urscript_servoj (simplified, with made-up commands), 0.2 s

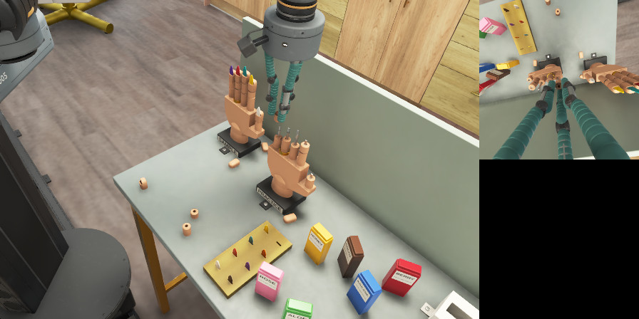R joints 14 -27 49 71 -20 71 -84, 659 63 236, 0 0 -100, -97 23 0, 16. Torso joints 877. Base. Camera 625 -529 682, -5 70 -71, 99 11 4
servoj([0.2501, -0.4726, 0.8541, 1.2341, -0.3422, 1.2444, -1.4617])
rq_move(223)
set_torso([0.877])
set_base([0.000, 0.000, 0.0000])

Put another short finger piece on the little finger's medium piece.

servoj([0.2468, -0.4669, 0.8733, 1.2200, -0.3392, 1.2310, -1.4593])
rq_move(234)
set_base([0.000, 0.000, -0.0002])
